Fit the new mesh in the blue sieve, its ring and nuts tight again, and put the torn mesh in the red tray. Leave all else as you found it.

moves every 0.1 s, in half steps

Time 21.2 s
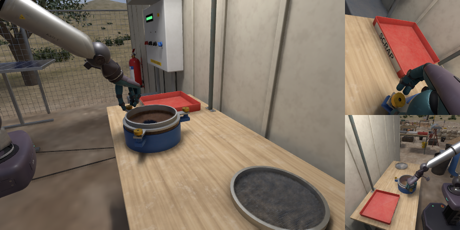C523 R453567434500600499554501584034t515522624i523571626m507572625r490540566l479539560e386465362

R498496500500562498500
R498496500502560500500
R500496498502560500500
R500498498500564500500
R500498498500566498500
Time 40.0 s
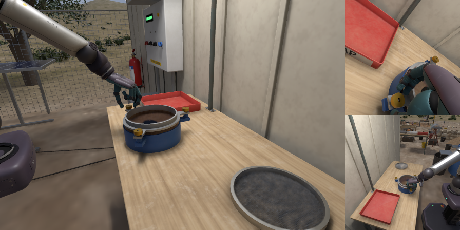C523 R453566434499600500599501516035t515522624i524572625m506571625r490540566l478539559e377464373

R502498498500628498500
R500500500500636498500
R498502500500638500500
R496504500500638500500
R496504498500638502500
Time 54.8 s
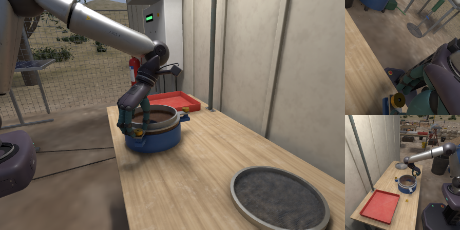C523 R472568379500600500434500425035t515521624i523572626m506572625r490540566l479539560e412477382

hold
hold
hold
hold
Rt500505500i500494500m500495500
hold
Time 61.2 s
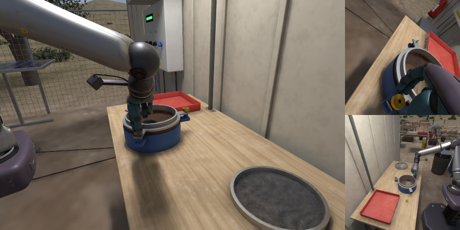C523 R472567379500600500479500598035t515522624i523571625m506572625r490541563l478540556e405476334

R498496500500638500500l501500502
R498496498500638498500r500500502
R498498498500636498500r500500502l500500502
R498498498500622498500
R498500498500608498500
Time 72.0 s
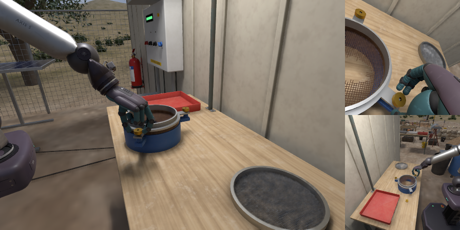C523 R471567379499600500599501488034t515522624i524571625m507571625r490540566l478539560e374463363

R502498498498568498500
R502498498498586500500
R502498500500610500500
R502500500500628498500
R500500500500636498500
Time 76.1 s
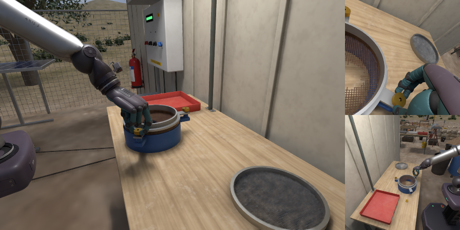C523 R472567379500600500598500481018t514530623i524563626m506562625r490542556l478541551e376463364

R498500500500442500500
R498500500500446500500e499500482
R498500500502448500500
R498498500502450500500
R498498502502448500500t504518495r500501500
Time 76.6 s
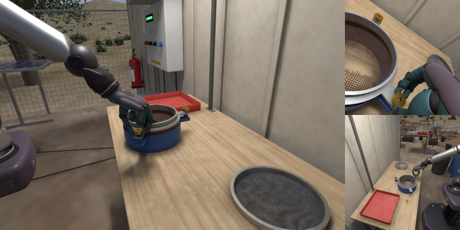C523 R472567379501600499598500519018t514530623i524563626m506562625r490542556l478541551e375463361

R498498502502446502500e517502471
R498500502502438502500
R498498502504428502500
R498498502504418502500
R496498502504404502500
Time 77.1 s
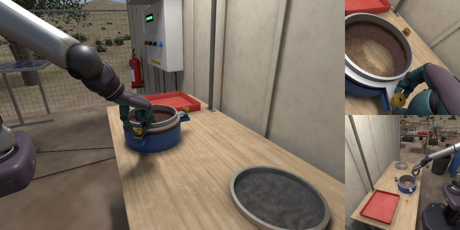C523 R472567379500600498578501563018t515530624i524563626m506562625r490543556l478542551e380464354

R496498504504386502500
R496498502504370502500
R496498502504364502500
R496498500504362502500
R496498500502362502500m500493498
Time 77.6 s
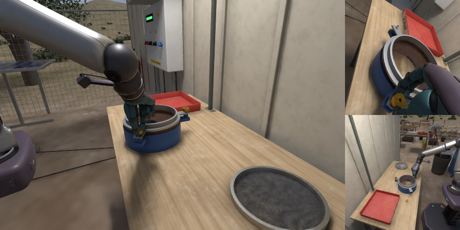C523 R472567379501600500497501600018t514529624i524562626m506562624r490543556l478542551e398472338

R496498500500362502500i497487495
R496498500500362502500
R496498498500368502500t504519494
R496498498500378502500t504520493i498486495
R496498498500410502500t503517495i499488496m500495498
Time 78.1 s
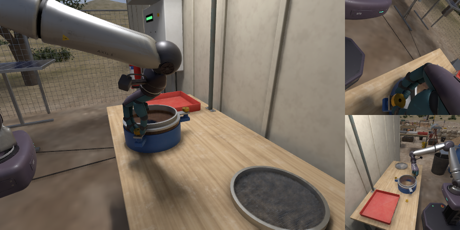C523 R472567379501600501417500556018t515528624i523562626m507561625r490543556l478542551e419485335

Rt503514496i499489497m500496499
Rt502515496
R498498498498496500500t503517495i498488496m499495498
Rt503520494i498487495m499494497
Rt504521493m499493497
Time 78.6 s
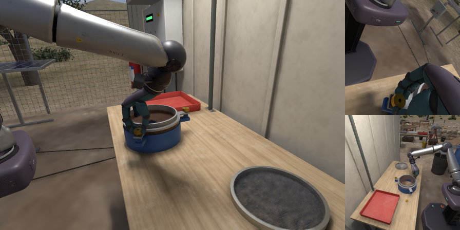C523 R472567379500600500410500543018t515528624i524562626m506561625r490543556l478542551e423487336

R498498498500502500500t502514496i498491497m500496498
R498498498500504500500t501503500i499498500m500499500
Rt500498500i500502500m501502500
R498498498500506500500t500496500i500503500m500504500
R498500498500516500500t500494500i500509500m500508500r500500501l500500501
R498498500500548500500t501493500i500509500m500510500r500498503
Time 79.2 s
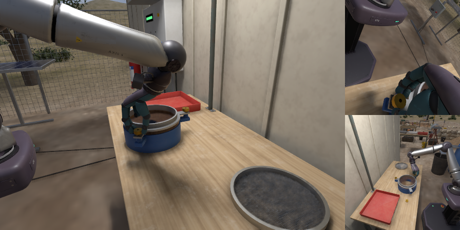C523 R472567379500600500411500545027t514524624i523566626m506566625r490543556l478542551e423487336

R498498500500580500500t501497500i500506499m500506500r500497504l501498505
R496496500500610498500t501500500r500497504l501499503
R498494500500626498500r500499506l501497504
R498494502502636498500t500501500l501498503
R498494500502638500500i500499500
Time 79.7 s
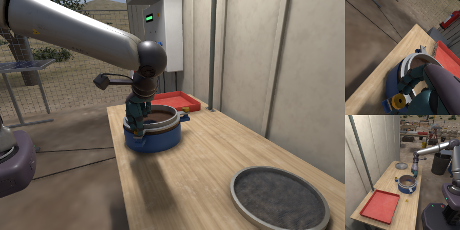C523 R472567379500600499464501593035t515522624i524572625m506572625r490540564l479538557e409478334

R498496500502638500500r500500502l500500502
R498496498500638500500
R498498500500638498500
R498498498500634498500l500501501
R498498498500620498500
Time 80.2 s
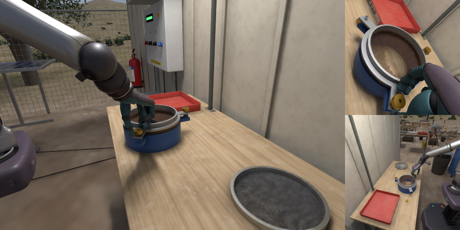C523 R472566379499600500558501582035t515522624i523571625m506572625r490540566l478538559e386466348

R498498498500604498500
R498500498500590498500
R500500500500576498500
R500498500500564500500
R500498502500556500500
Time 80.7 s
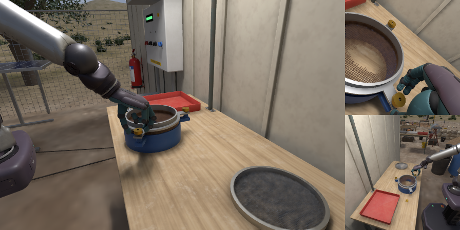C523 R472566379500600500595500531035t515522624i523571625m506572625r490540566l478539560e376463359

R500498500500552500500
R500498500500552498500
R500498500500554500500e495500518
R500498500500558500500
R500498498500562500500
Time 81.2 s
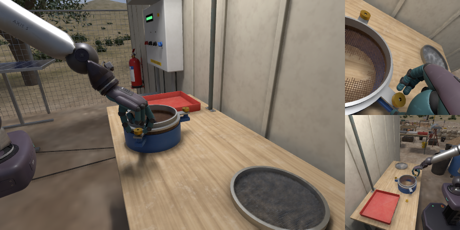C523 R471566379499600500600501494035t515522624i523571625m506572625r490540566l478539560e374463362

R502496498498564498500
R502496498498572498500
R502498498500594498500
R500500498500618498500
R500500500500632498500
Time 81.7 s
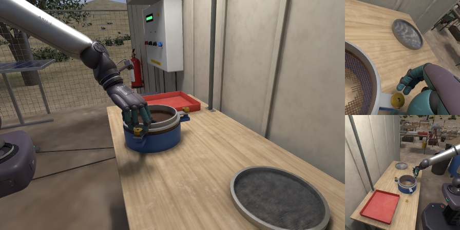C523 R472566379500600501580501440035t515522624i523571625m506572625r490540566l478539560e381464366

R500500500498636500500
R498502500500638500500
R498504500500638502500
R498504500500638502500
R498504502502634502500
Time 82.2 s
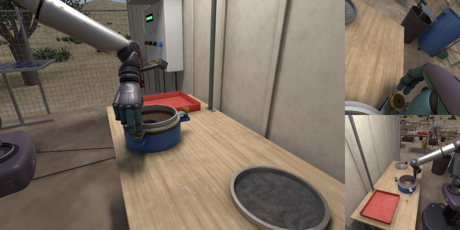C523 R472566379501600500504500400035t515522624i523571625m506572625r490540566l478539560e401470376

R498504502502626500500
R498504500502606500500
R498502500502568502500
hold
hold
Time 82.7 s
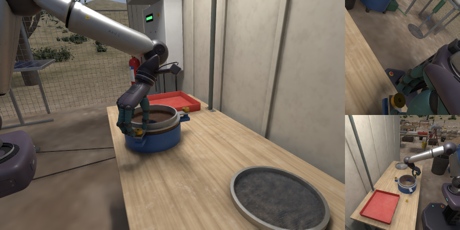C523 R472567379500600500434500425035t515522624i523571625m506572625r490540566l478539560e412477380

R498500498500502500500
hold
hold
Rt500504500i500498500m500497500
Rt500505500i500496500m500495500
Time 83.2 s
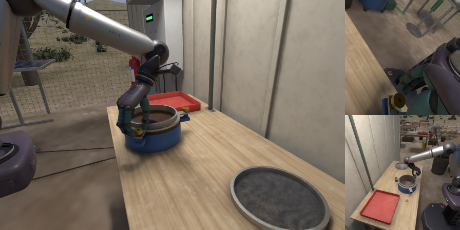C523 R472567379500600500433500426032t515524624i523570625m506570625r490540566l478539560e412477380

Rt500505500m500495500
Rt500505500i500496500m500495500
Rt500502500i500496500m500495500
Rt500499500m500495500
Ri500496500m500495500
Rm501500500
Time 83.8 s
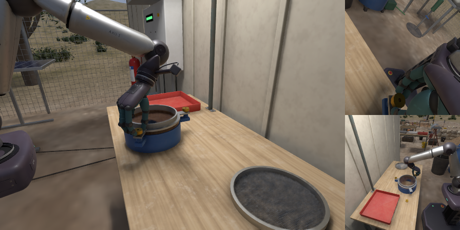C523 R472567379500600500433500426023t515525625i524564625m506562626r490540566l478539560e412477380

Ri500496501m500501500
Rt500508498i500498499m500496498
Rt501515496i499495498m499492497r500501498l501500497
Rt501512497i499496498m500494498r500500497
R500498500500498500500m500494498
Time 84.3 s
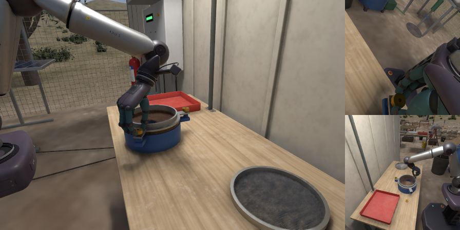C523 R472567379500600500433500426020t516528624i524563625m506562625r490540563l479539557e412477380

R500498500500472500500t501513497i499494498m500493497r500500497l501500497e488490491
R500498498500436500500t501514496m500492497r500500497
R498498498502400498500
R498498498500378498500t500514496r500500497l500500498
R498498500500368500500m499492497l500500498
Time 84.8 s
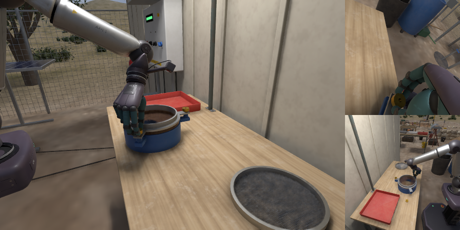C523 R472567379500600500483501402019t516528624i524562625m507562625r490540559l479539554e405472378

R500498500498364500500t500515496i499494498r500501497
R500498500500362500500t500517495i499492498m499490496l500501498
R498498500500362500500i499493498
R498498500500362500500r500501499
R498498502500364500500t500519494i499492497m500490496l500501499
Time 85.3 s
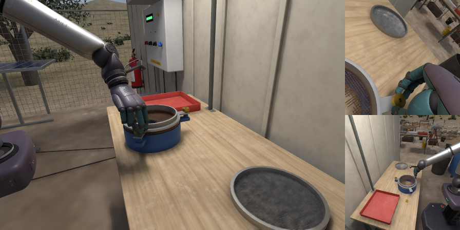C523 R472567379499600500573500431019t516529624i524562625m506562625r490541557l479540551e386465369

R498498502500382498500t500520494i499491497m500489496r499501499
R496498502500406498500m500489495r499501499
R496498500502428498500r500502499l500501500
R498498500502438500500
R498498500502442500500
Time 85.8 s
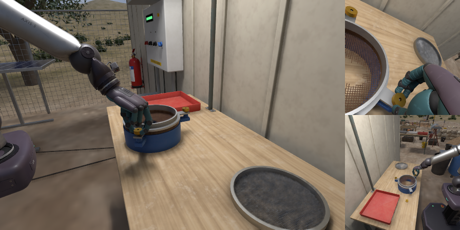C523 R472567379500600500599500488018t516530624i524563625m506563626r490543556l478542551e375463363

R498498500502444500500
R498498500502448500500e503500482
R498498500502450500500t500517494i498490497m499486494r499500500
R498498500502450500500
R498498502502448500500
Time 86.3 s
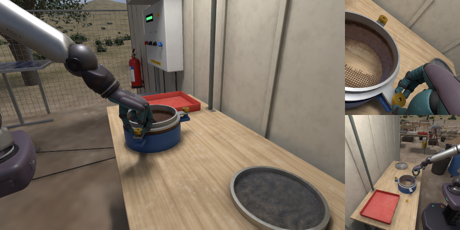C523 R472567379500600499598500522018t516530624i524563625m506563626r490543556l478542551e375463361

R498498502502442502500
R498498502504430502500
R498498502504420502500e542510452
R498498502504406500500
R498498502504390500500
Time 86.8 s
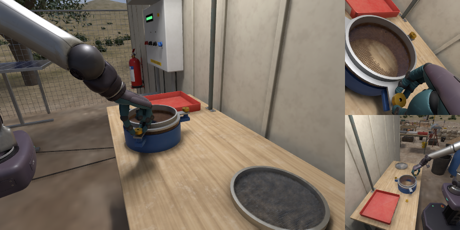C523 R472567379501600498570501571018t515530624i524563625m505563625r490543556l478542551e382464353

R498496502504374502500
R498496500504364502500
R498496500502362502500t500516496i499494498m500489496
R498498498502362502500t500513496i499496498m500491496
R498498498500362502500
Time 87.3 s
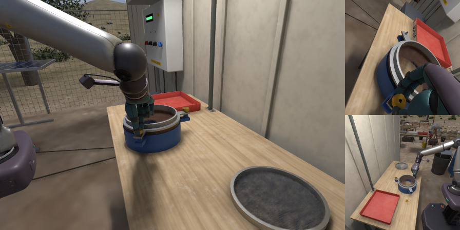C523 R472567379501600500481500598019t515528624i524562625m505562625r490543556l478542551e402473338

R498498498500362502500t500514496i499496499
R498498500500368502500t501516496i499495499
R498498500500378502500t501518494i499493498m500489495
R498496500500404502500t501520494i499492498m500488495
R498492500500442500500
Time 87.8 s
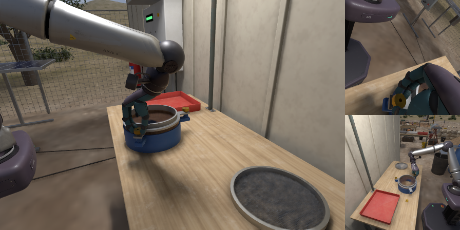C523 R472567379500600500415500553018t515529624i524562625m506562625r490543556l478542551e421485337

Rt500517495i499494498m500490495
R496494500t500513496i499496498m500491496
hold
hold
R498498500i499496499
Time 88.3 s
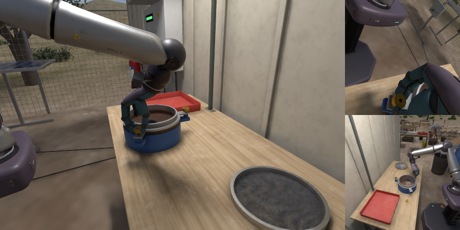C523 R472566379500600500410500544019t515528624i524562624m506562625r490543556l478542551e422486338

hold
R498496500
R498482500
R502466500500502500500
R516464507500520500500
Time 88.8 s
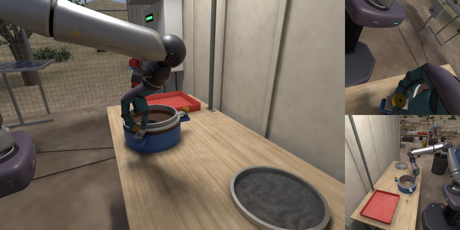C523 R472563379500600500410500544019t515528624i524562625m506562625r490543556l478542551e422485338

R533470514500542500500
R561484527500578500500
R584490536500606500500
R600494543500626500500t501515496i499495499m500490496
R608496545500636500500t501517495i499494498m500489495
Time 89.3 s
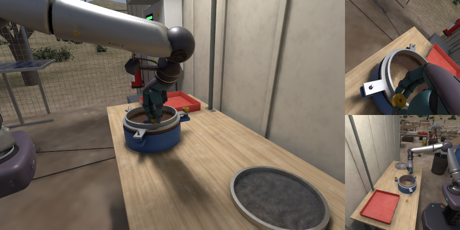C523 R487560385500600499454500589019t515528624i524562625m506562625r490543556l478542551e422485339

R610500548500638498500t501519494i499493498m500488495
R610506548500640498500t501520494
R608518545500636498500
R602534543502628496500
R582554534502604496500
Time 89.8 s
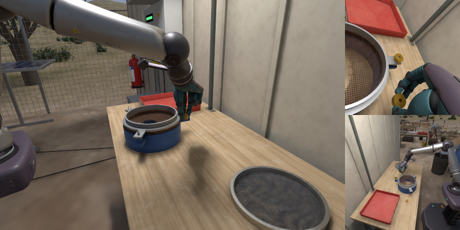C523 R508563394499600499539501592018t515529624i524562625m507562625r490543556l478542551e420482347

R559572525500576496500
R531594514500544496500
R514612507
R502608500500506498500
R498588500
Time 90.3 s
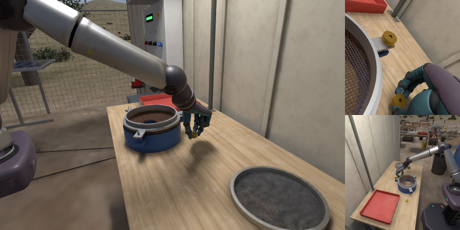C523 R516584397500600500568500574018t515529624i524562625m507562625r490543556l478542551e427486352

R496554500t501518495
Rt501513497i499496499m499490496
R498506500
R498500500t501514496
Rt500514496
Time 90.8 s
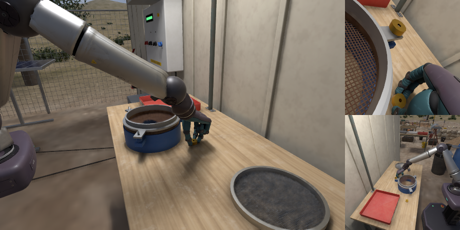C523 R516589397500600500568500574019t515528624i524562625m506562625r490543556l478542551e429489351

hold
Rt500507498i499498499m500495498
R498500500500502500500t500499500i500499500m500499500
R498500500500504500500t500498500i500502500m500502500
Rt500496500i500505500m500504500
R498486498500504500500t500494500i500509500m500510500r500499502l500499501
R498458498t500494500r501497503l500500503
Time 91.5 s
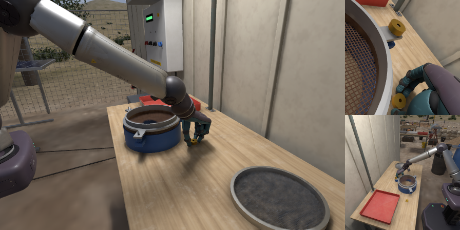C523 R516588397500600500569500572031t515522624i524569625m506569625r490542557l478541552e429488351

R498426498t500498500r500498506l500499503
R498398500m500501500r500499504l501498506
R498390502500508500500
R498398508500520500500r500500502l500500503
R495420516500542500500r500500502l500500502
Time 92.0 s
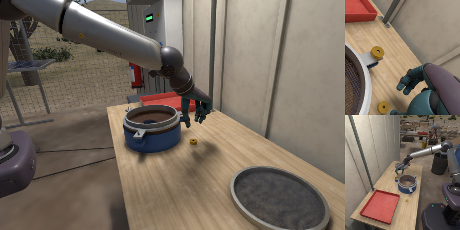C523 R515569398500600500574500567035t515521624i524571625m506572625r490540562l478540558e421481355

R493440526498568500500r500500502
R490456532498586500500r500500502
R490468534500596500500r500500502
R492478534500598498500r500500502l501500501
R492486534500602498500
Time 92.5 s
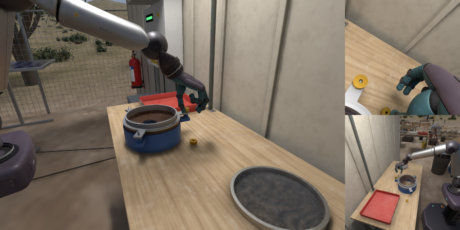C523 R514562404499600500599501513035t515521624i524571625m506572625r490540566l479539559e409474377

R492492538498608498500
R492496540498614498500
R492496542496622498500
R490498544496626498500
R490498544496630498500
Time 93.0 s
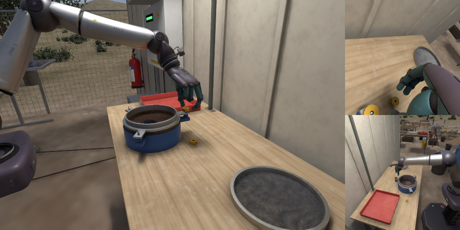C523 R512561412500600501576501435035t515522624i524571625m506572625r490540566l479539560e405485407

R488502545498630500500
R488504543498626500500
R488506539500618502500
R490506534500600502500
R491506524500578502500
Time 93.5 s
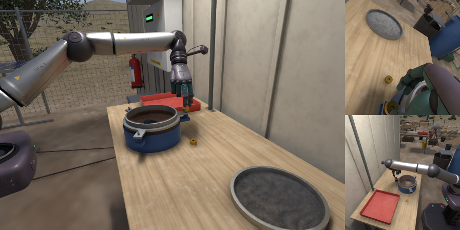C523 R511561421502600500502500400035t515522624i524571625m506572625r490540566l479539560e422509418

R493506512500548504500
R494504504
hold
hold
hold
hold
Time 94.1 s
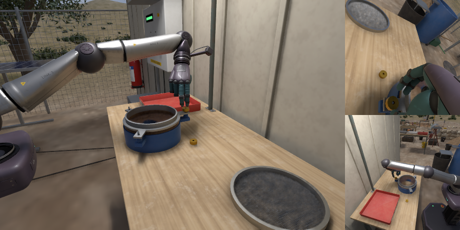C523 R510561423500600500487500401035t515522624i524571625m506572625r490540566l479539560e431518415

hold
hold
R498500496
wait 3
R498512498
R498526498
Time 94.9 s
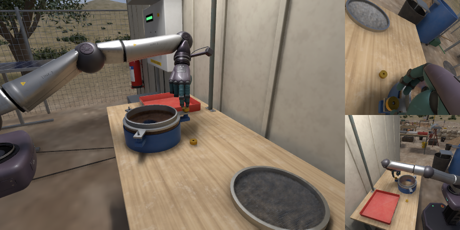C523 R510562422500600500487500401035t515522624i524571625m506572625r490540566l479539560e430518415

R498534498
R498532498502498498500
R498520498
hold
R498502498500500500500
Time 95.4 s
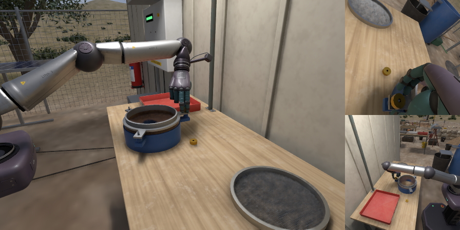C523 R510567423501600501488501401035t515522624i524571625m506572625r490540566l479539560e428517417

hold
hold
hold
Rt500505500i500496500m501495500
hold
Ri500496500m500495500
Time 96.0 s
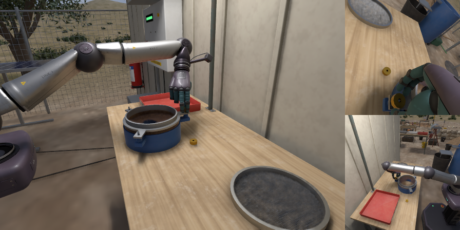C523 R510568423500600500488500401028t515525624i524569625m507568625r490540566l479539560e429518417

Rt500504500i500496500m500495500
Rt499504500i500496500m500495500
Ri500496500m500495500
Rt500499500i500496500m500495500
Rt500504499i500499500m500498499
Rt501513496i499496498m500495497r500500498l500500498
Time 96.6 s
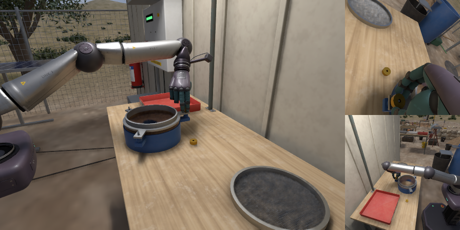C523 R510567422500600500488500401021t515527625i524564626m507562626r490540566l479539560e429518417

Rt502521494i499493498m499492496r500500497
R500498498500480500500t502522493i498491497m499490496l501500497
R500498498500446500500r500500497
R498496496500408500500i498490497m500490496r500500497l501500498
R498496496500378498500l500500498
